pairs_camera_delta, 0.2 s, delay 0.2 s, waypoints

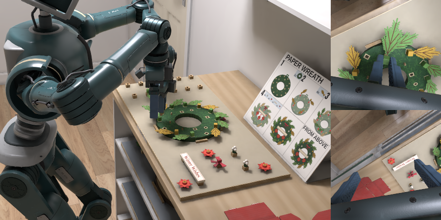R -30 -20 1297, -3 87 50, 0 -50 87, 110. L -13 -8 1721, -4 86 51, 27 -48 83, 12. Base. Camera 1778, 3 -87 -50

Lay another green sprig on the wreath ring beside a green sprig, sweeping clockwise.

R: position x=+0 y=+0 z=+1 rotation rx=+0.0 ry=+0.0 rz=+0.0 | L: position x=+14 y=+38 z=-34 rotation rx=-1.4 ry=+16.3 rz=+9.3 grip=-1 | base forward=-1 left=+0 turn_left=+0.0
